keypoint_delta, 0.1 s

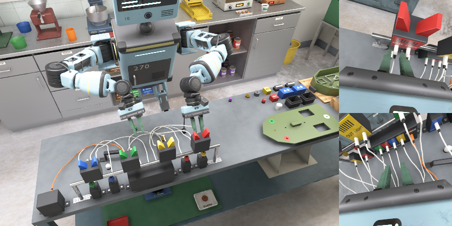R -160 790 712, 29 77 -57, -96 21 -21, 24. L 110 772 688, 17 81 -56, -96 0 -30, 21. Base. Camera 952, -2 69 72, 100 3 0

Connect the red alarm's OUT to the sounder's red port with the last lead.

R468487522479503487467500497 L496481523502500500502500501 B500500500
